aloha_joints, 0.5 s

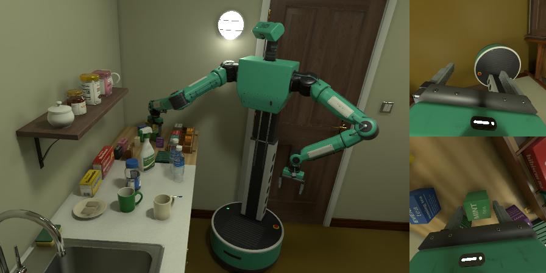R joints 68 21 120 91 112 70 62, 245 -714 965, 0 0 -100, 6 100 0, 71. L joints 53 60 -116 119 -144 55 -98, 290 299 882, 0 0 -100, 0 -100 0, 110. Torso joints 893. Base. Camera 1778 488 1804, -81 -42 -41, -48 87 6
[0.921, 1.052, -2.032, 2.081, -2.518, 0.961, -1.708, 1.00, 1.192, 0.368, 2.096, 1.593, 1.958, 1.218, 1.078, 0.64, 0.893, 0.000, 0.000, 0.000]

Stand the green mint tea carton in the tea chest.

[0.921, 1.052, -2.032, 2.081, -2.518, 0.961, -1.709, 1.00, 1.203, 0.369, 2.085, 1.607, 1.952, 1.235, 1.054, 0.43, 0.893, 0.000, 0.000, 0.000]
